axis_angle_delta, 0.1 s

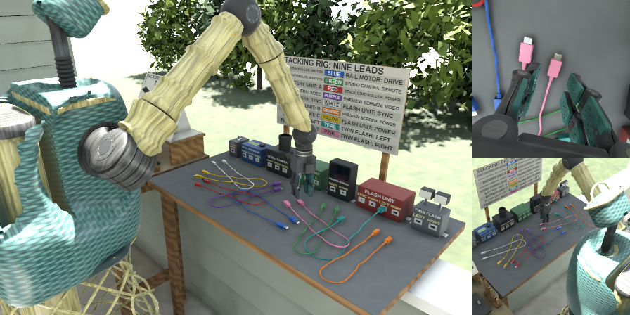R 729 -301 63, 0 -1 -100, 90 -43 0, 40. Base. Camera -338 -1051 739, 64 67 -38, 71 -70 -2

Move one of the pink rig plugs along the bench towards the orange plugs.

position: 0.0 0.0 -0.4
base: 0.0 0.0 0.0
